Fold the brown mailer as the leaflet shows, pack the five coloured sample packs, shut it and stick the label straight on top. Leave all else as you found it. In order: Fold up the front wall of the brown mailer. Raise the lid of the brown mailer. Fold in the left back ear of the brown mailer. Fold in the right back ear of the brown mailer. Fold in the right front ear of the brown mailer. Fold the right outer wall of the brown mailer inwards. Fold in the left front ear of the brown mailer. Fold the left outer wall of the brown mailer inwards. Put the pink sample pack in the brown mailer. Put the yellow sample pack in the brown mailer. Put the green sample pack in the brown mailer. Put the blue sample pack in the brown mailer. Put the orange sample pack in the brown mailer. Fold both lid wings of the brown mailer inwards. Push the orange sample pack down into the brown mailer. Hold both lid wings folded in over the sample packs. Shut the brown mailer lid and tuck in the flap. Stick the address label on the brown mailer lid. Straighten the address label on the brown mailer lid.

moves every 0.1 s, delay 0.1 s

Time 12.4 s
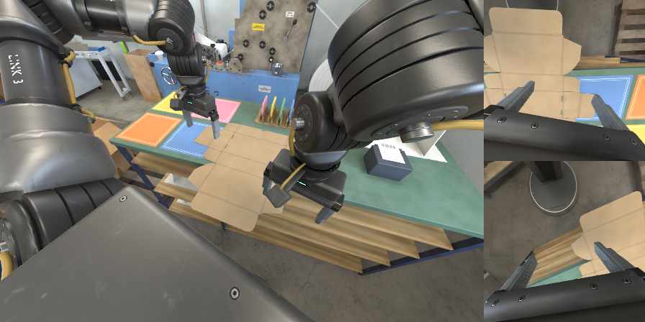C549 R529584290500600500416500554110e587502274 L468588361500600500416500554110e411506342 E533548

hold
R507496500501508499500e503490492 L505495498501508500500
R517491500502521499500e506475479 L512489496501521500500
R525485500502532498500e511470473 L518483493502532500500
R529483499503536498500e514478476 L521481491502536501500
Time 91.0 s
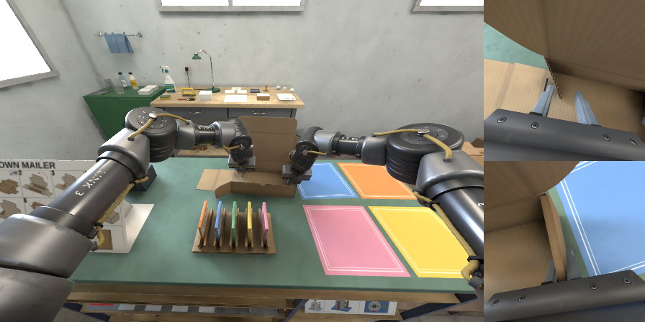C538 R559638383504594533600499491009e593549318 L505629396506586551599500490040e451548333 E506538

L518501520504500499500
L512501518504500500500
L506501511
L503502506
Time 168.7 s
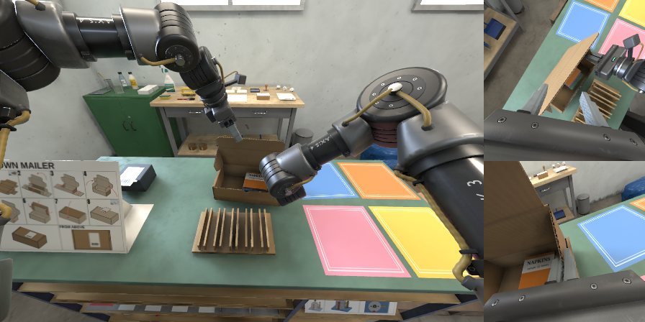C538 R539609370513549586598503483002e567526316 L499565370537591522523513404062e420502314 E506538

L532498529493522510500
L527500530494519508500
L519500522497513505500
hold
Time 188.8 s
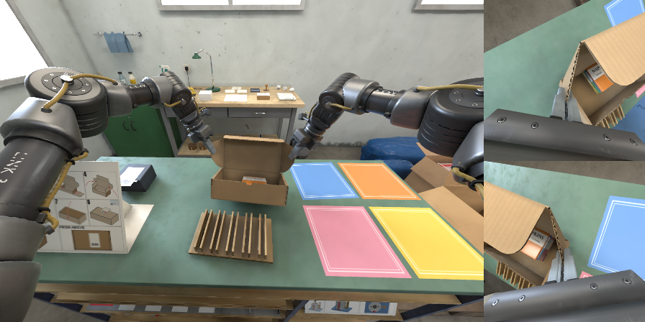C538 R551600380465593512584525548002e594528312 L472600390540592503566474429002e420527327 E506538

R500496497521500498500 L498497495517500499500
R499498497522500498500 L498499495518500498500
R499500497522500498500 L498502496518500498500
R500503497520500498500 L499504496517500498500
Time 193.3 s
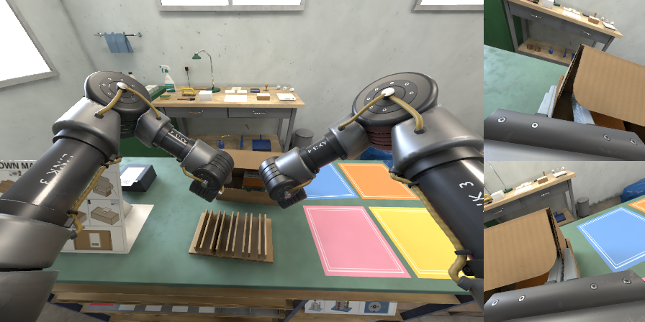C538 R541609370514546588598504482002e566528316 L480609374505547588600495497030e440530330 E506538

L499472455499501501500e561449467
L499470463498505505500e522458476
L500471475495514509500e460467489
L501471486493521512500
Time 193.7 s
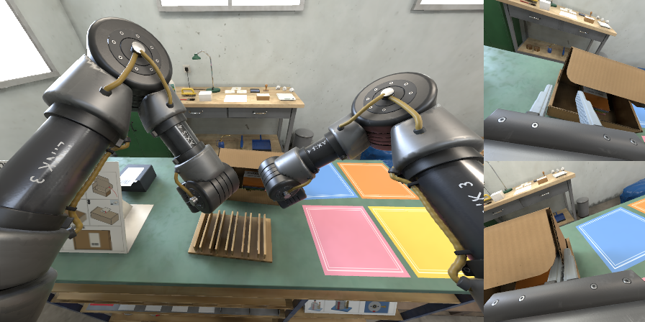C538 R540609371515546588598504482002e565528317 L479598360508549587600499492053e457512321 E506538

L502469492492525512500
L505467493492526513500
L508466494492528513500
L512468496491529514500
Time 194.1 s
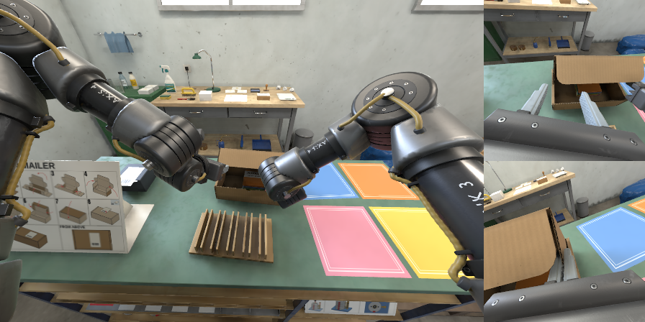C538 R541609370515546588598504481002e566528316 L481587356524560576592513462062e424505318 E506538

L515474500491529513500
L519480505491528513500e475503492
L525488510492528513500e496502500
L530493514492528513500e512501506
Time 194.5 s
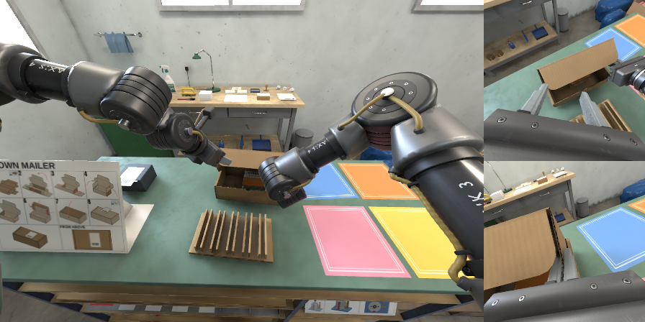C538 R541609370515546588598504481002e566528316 L486578356536573557569521430062e404507312 E506538

L531498516492528513500
L531500517491527513500
L531501518491527514500
L531500518492527514500
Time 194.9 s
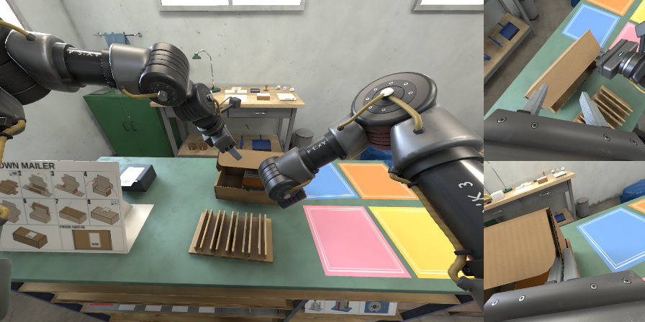C538 R541609370515546588598504481002e566528316 L498578362539585535535521409062e412507316 E506538

L532500517492527514500
L530504517493525513500
L525514518494520510500
L517519516496514507500
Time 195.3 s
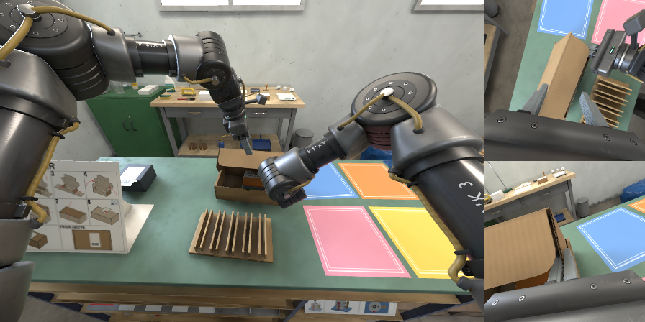C538 R541609370515546588598504481002e565528316 L509579369531594513499514401062e435506319 E506538

L508514510
L502505504
hold
hold
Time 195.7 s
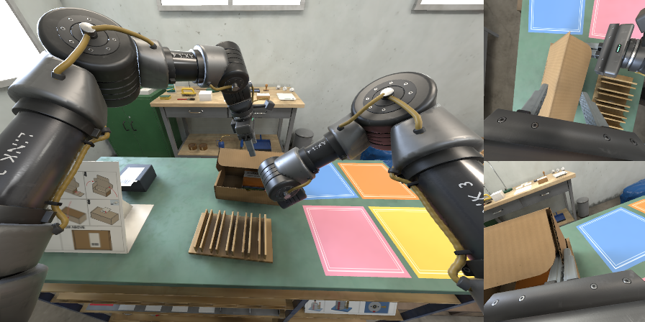C538 R541609370515546588598504482002e566528316 L512583372528596507490511401062e447510321 E506538

L500509501501502500497
L500518501502503500491
L500524501
L500522502501501500495
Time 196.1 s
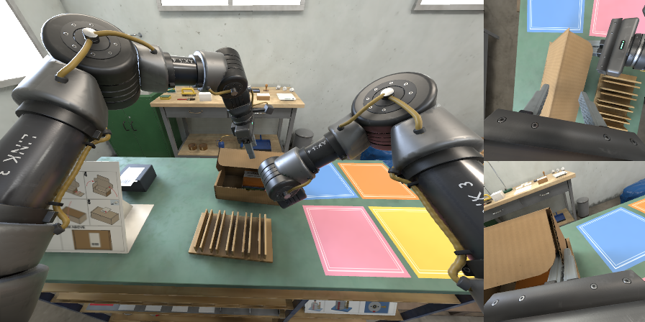C538 R541609370515546588598504482002e565528316 L512587372528596508488512402053e446511322 E506538

L501520505
L501518508500500500495
L501516510
L501516510500500500493
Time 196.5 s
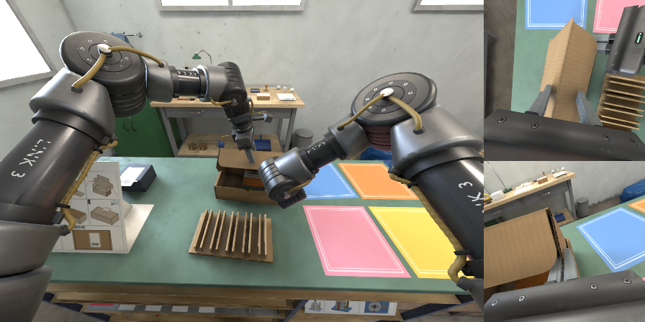C538 R541609370515546588598504482002e566528316 L512594374528596509487513402048e447515324 E506538

L501514510
L501516510500500500490
L502516511
L502517509499500500493
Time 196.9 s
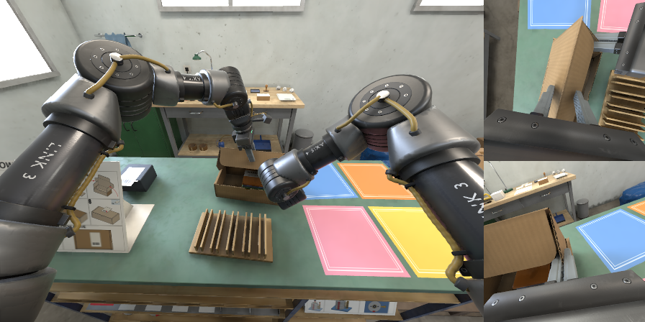C538 R541609371515545588598502482002e565529317 L512596378528595509487514402038e449518326 E506538

hold
hold
hold
hold
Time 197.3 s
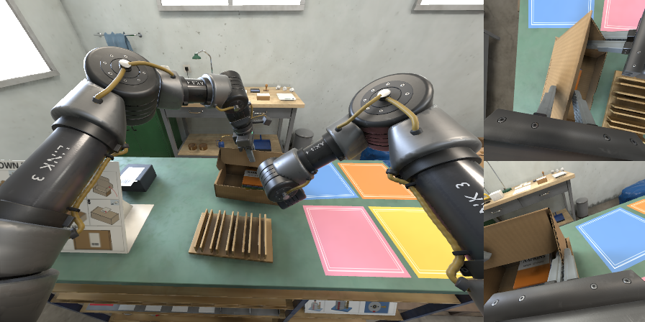C538 R541609370516546588598503481002e565528317 L513598380529595509487514402032e450520326 E506538

R500500500499499502500
hold
hold
hold
R500500500 L500500500500500500500
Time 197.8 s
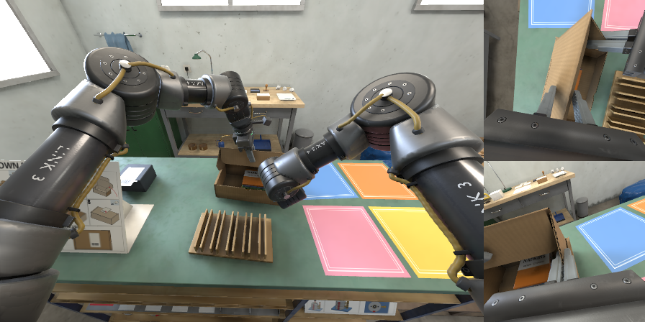C538 R541609370515546587598503481002e565528316 L513599380529595510487514402032e450520326 E506538

hold
hold
L500500500500500500503
hold
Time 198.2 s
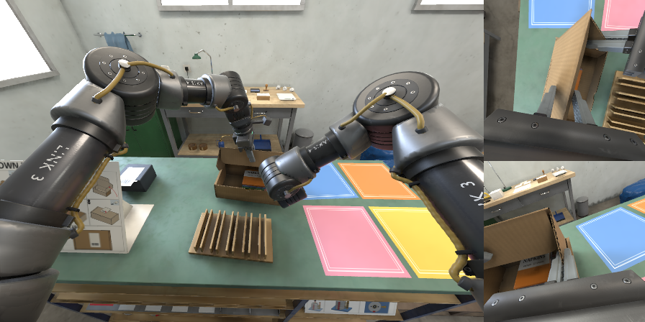C538 R541609370515547587598503482002e566527316 L513599380529595510487514402032e450520326 E506538

R500501500501500500528
hold
hold
L500500501500500500497
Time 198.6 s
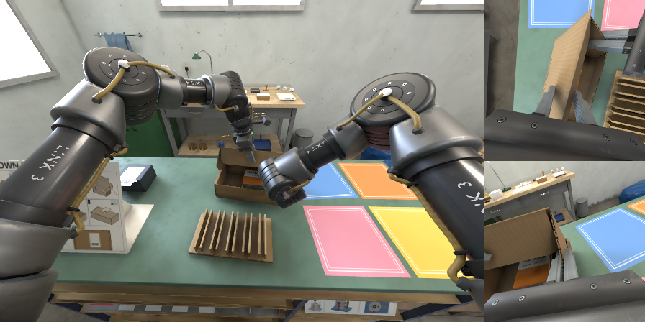C538 R541609370515546587598502481011e565528316 L513599380529595510487514402035e449520326 E506538

hold
R500500500500500500500
R500498495e494495498
R500496485e482487495
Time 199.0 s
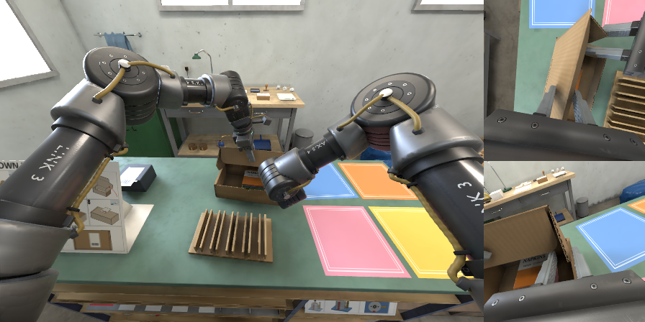C538 R541609370515546587598503481030e565528316 L513598380529595510487514402033e450520326 E506538

R498495470500496500500e468479490
R494498454500490500500e449475485
R492503451499483500500e452482485
R490508459498477499500
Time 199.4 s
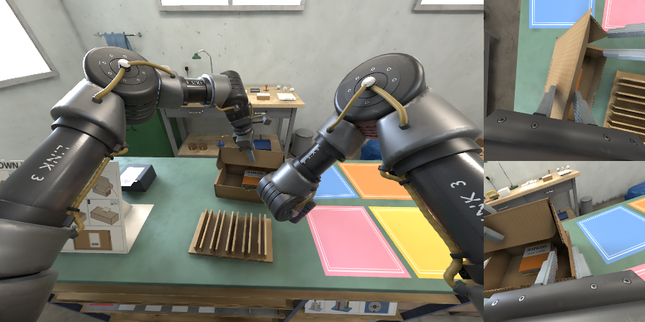C538 R540608358508546588599503490030e555521313 L513598380529595510487514402033e450520326 E506538

R490512473496477498500
R493511486497481499500e574513513
R494510493497486499500e601526512
R495507496498488500500e619542504
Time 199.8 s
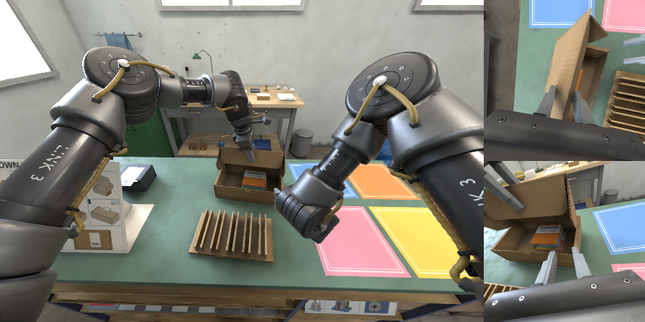C538 R536612348485549586599501516030e560521314 L513598380529595510487514402033e450520326 E506538

R494505496498488500500e623558494
R496502497499489500470e613570480
R496503497499487499500
R496503499499485499500
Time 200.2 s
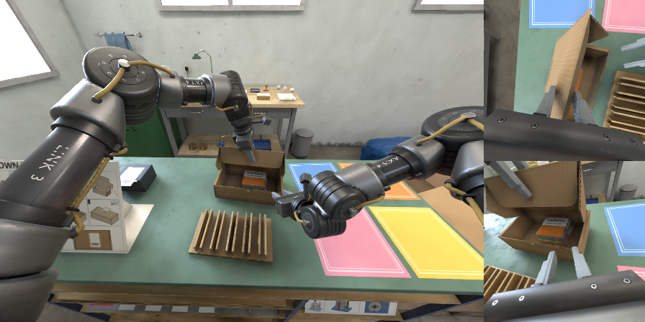C538 R534614347474552581595501530023e601539313 L513598380529595510487514402033e449520326 E506538

R495504500499483499500
R492504500499482499500
R483513502499480499500
R472524505499479500500
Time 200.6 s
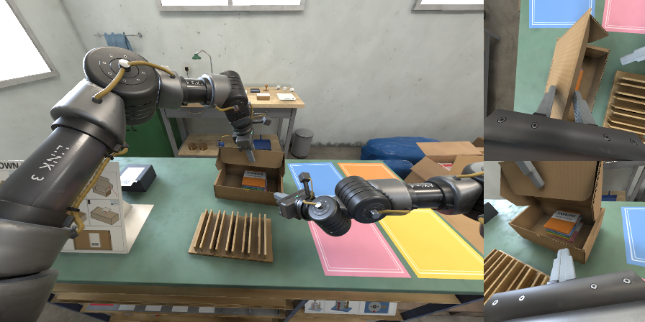C538 R532617346459555573587500549000e624561301 L513598380528595510487514402033e449520326 E506538

R463534510499479500500
R460536514500480501500
R472525517501486501500
R488513518
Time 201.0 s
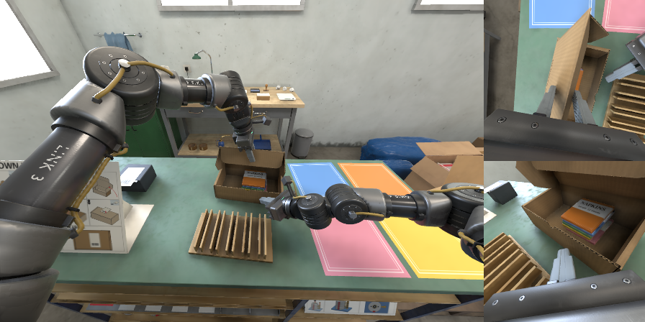C538 R519629350442556559572500570000e623574300 L513598380529595510487514402033e450520326 E506538

R500502514
R502501507500500500500
hold
hold
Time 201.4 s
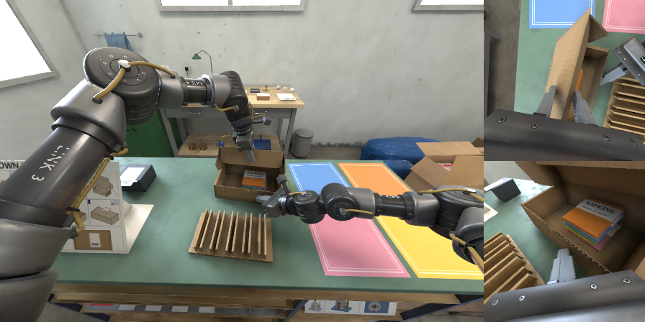C538 R517630354440555557569500572000e621577301 L513598380529595510487514402033e450520326 E506538

hold
L499507493507500499500
L498513487514501498500
L497518481519501497500
L498523479519502497500
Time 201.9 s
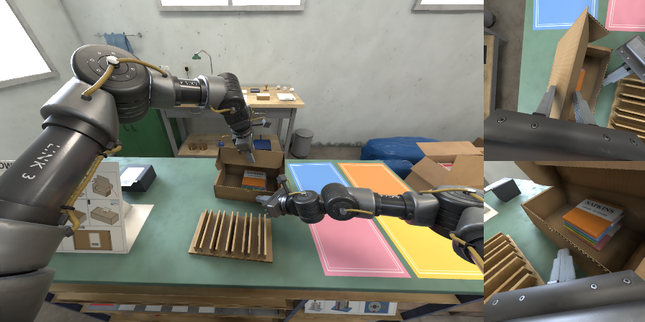C538 R517630354439555557569501572000e621577301 L512599379530593520488524404035e444519326 E506538

L500527480518502497500
L500523486519501497500
L499523487519501497500
L499523489520501496500
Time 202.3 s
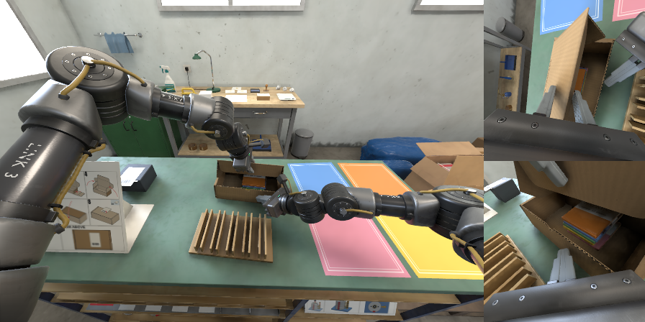C538 R518630354440555558569500572000e621577301 L512607372533584543487549414033e435520327 E506538

L499524491520501496500
R500500501 L499523493519501496500
L500516495512501498500
L500508498
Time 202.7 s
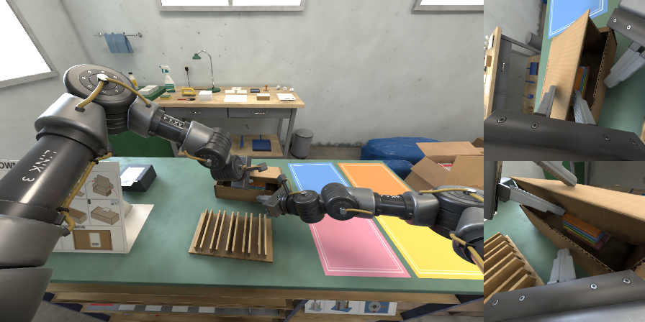C538 R518630354440555558569500572000e621577301 L511615369537568563489571430033e435528330 E506538

L500502499501500500500
hold
hold
hold
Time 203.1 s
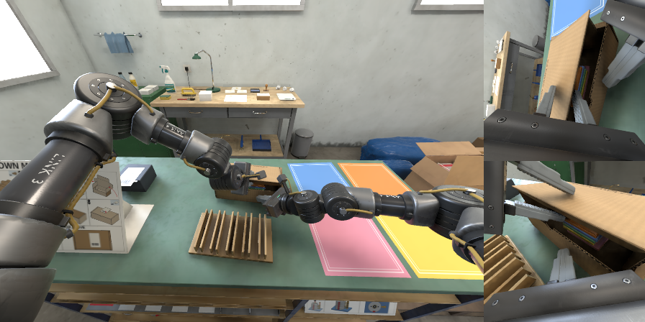C538 R518630354440555558570500572000e621577301 L511616368538564566489574434033e435530330 E506538

L500498498492499501509
L500496496484499502515
L500495495479499503500e499482494
L499498494479499503508
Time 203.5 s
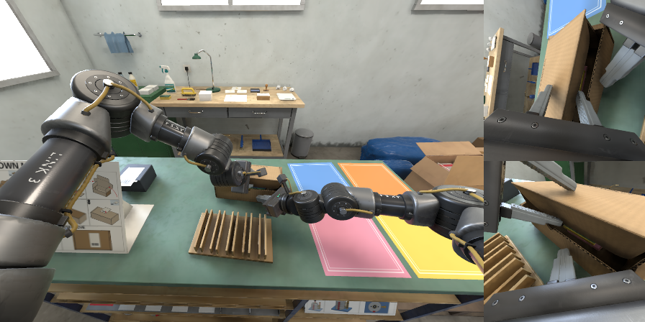C538 R518630354440555558570500572000e621577301 L511616368537571561489568427049e435528329 E506538

L499499493479500503500
L499499492478500503513
L499501490478500503500
L498501489480500503516
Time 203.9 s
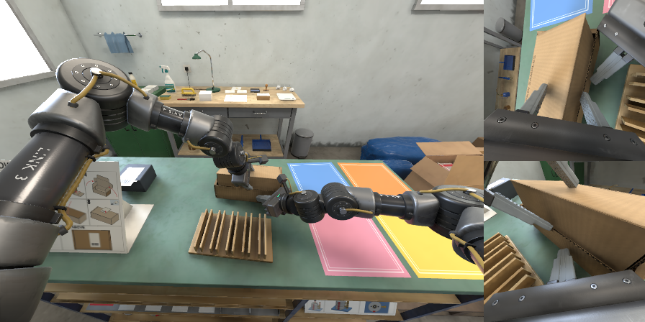C538 R517630354440555558570500572000e621577301 L511615365534586539487545411070e435524328 E506538

L498504486484500503500
L498506487489500502515
L499512486494500501500
L498515488497500500500
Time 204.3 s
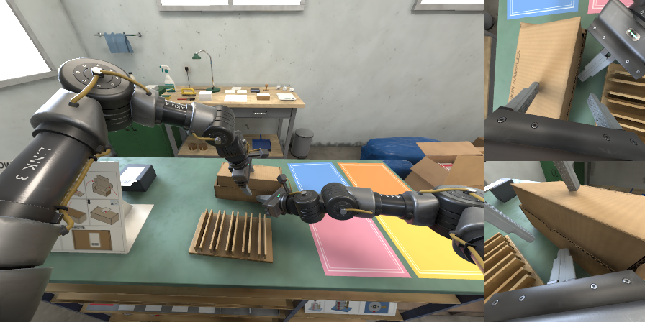C538 R517630354440555558570500572000e621577301 L510616361530593520486525404100e436524328 E506538

L499518490
L499516494
L500515496
L500513498
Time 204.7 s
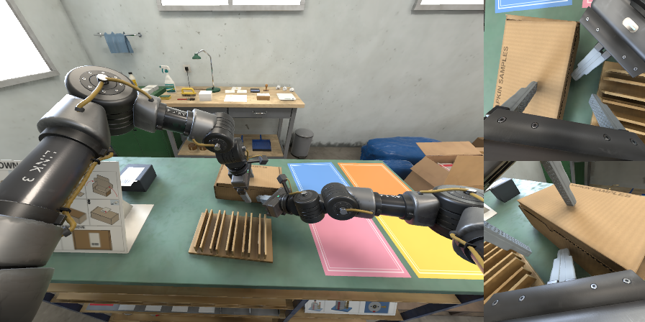C538 R518630354440555558569500572000e621577301 L510621357530594518487523404100e435528329 E506538

L500512499
L500511499
hold
hold
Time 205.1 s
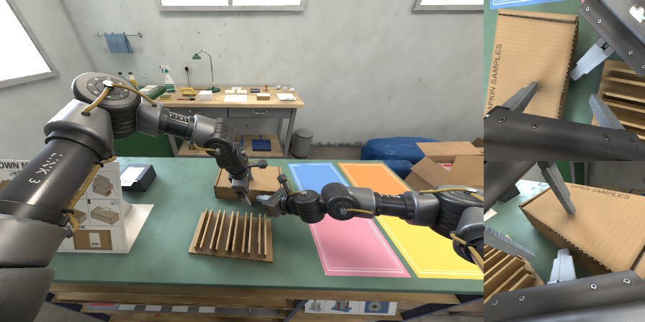C538 R518630354440555558570500572000e621577301 L510624357530593518487523404100e436530330 E506538

hold
R508482497e508483498 L498484495
R515463493e516468495 L494463491
R515449493499502503500e517458495 L482451485497499500500
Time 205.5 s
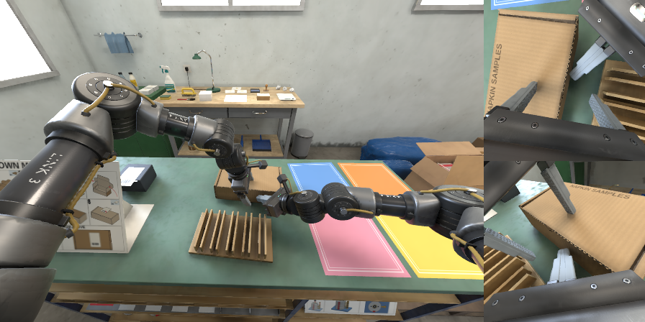C538 R518629354440555558570500572000e622576301 L509623356530594518486523404100e435529330 E506538

R506453493496503506530e510467497 L468456478496497499460
R496463500492507514500e504483498 L455466475495496499460
R487475506488510520500 L450472476495496499460
R481485510485513524500 L449476476494496499460e446483477
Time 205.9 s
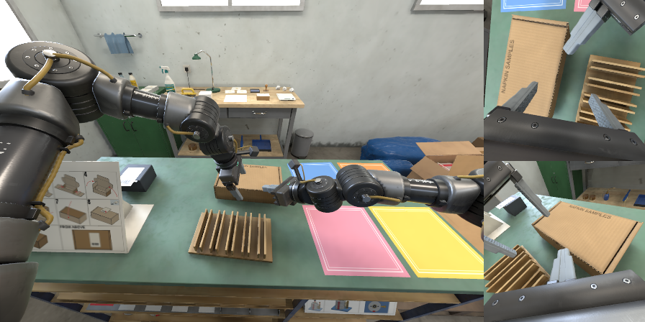C538 R521611352438553558572509569003e627564300 L499607350531594515490519402091e422517325 E506538

R478487511485513525500 L451475475494496499460e446484473
R476487511485513525500 L450475474494495499460e445487470
R475487512486513525500 L448474473495495499464e445490467
R474487512486513525500 L448475474495495499500e446493464
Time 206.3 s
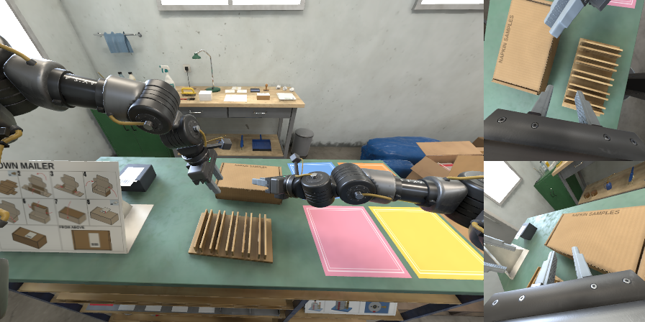C538 R514606356433544559574545551030e623568301 L480597340532594510495512401036e402511314 E506538

R475488513486514525500 L449475475495496499500e448496461
R475487513486514525500 L449476474494496499500e450499458
R475487513486513525500 L450475474494496499500
R475488512486513525500 L450475474495495499500
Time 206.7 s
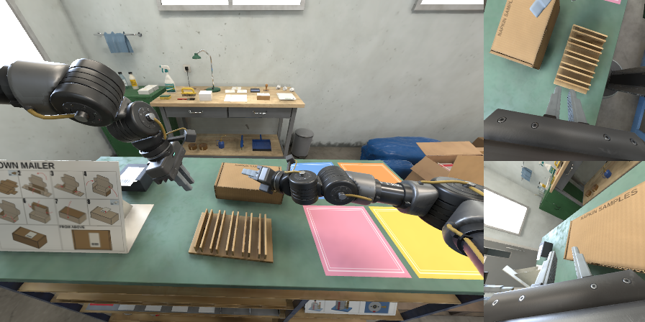C538 R504601361431533564561575527030e617575304 L461587330533594506501506400014e382509300 E506538

R475488513485513526500 L452476476495496499500
R475488512485514525500 L468485483496497499500
R475487513486513525500 L486494493498499500500
R475488513486513525500
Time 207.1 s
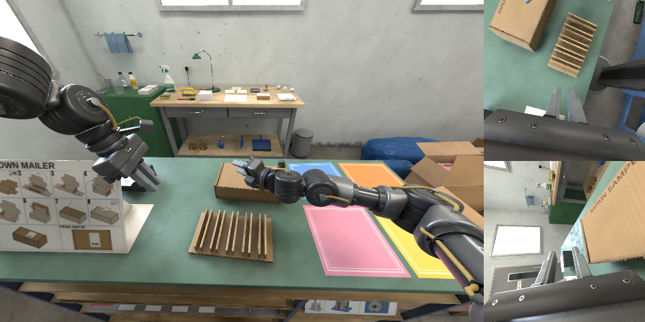C538 R495596366433524570535594501030e607584308 L444579321535594502507500400014e367513285 E506538

R476488514486514525500 L501500501
R476487512486514525500
R476487510487513523500
R484492507491508516500e475511502
